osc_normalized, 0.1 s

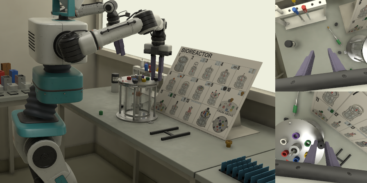R 526 -2 206, 0 0 -100, 63 -78 0, 25. L 466 340 282, 26 2 -97, 8 -100 0, 47. Base. Camera -319 -1715 607, 39 89 -24, 92 -39 4

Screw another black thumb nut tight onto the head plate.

[0.002, -0.001, 0.000, 0.000, -0.001, -0.354, 1.00, 0.000, 0.000, 0.000, 0.000, 0.000, 0.000, 0.27, 0.000, 0.000, 0.000]
